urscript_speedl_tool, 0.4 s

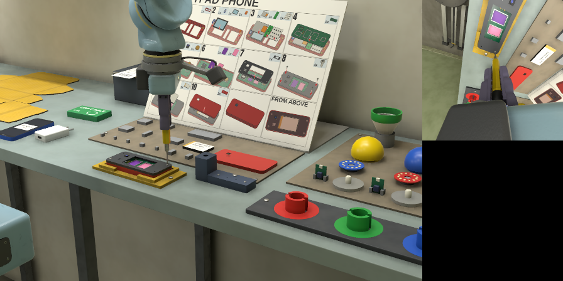R -84 323 1002, -1 100 -1, 5 1 100, 12. Base. Camera 421, -1 34 94, 100 2 0

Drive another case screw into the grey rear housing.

speedl(in_tool([0.012, 0.006, 0.000, 0.00, 0.00, 2.20]), a=5)
rq_move(255)
set_base([0.000, 0.000, 0.000])
